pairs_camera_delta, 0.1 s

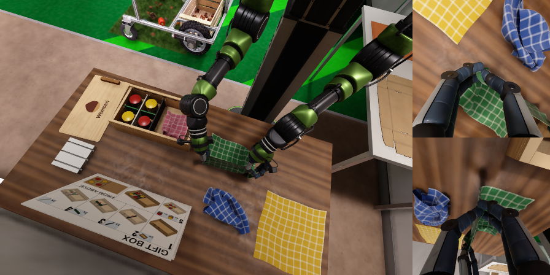R -4 70 755, 15 50 85, -3 -86 51, 0, tips 0 -4 145, 12 2 147, -12 4 148. L 192 142 739, -2 73 69, -97 14 -19, 0, tips 0 3 146, 12 -4 146, -12 -5 147. Base. Camera 813, 7 -41 -91

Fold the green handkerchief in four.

R: position x=+6 y=-14 z=+15 rotation rx=-2.6 ry=-1.4 rz=+0.6 thumb thumb_x=+0 thumb_y=+19 thumb_z=-11 index index_x=+0 index_y=-15 index_z=-8 middle middle_x=+0 middle_y=-17 middle_z=-9 | L: position x=+6 y=-14 z=+15 rotation rx=+0.0 ry=-0.8 rz=+1.3 thumb thumb_x=+0 thumb_y=-20 thumb_z=-12 index index_x=+0 index_y=+15 index_z=-7 middle middle_x=+0 middle_y=+16 middle_z=-8 | base forward=+0 left=+0 turn_left=+0.0
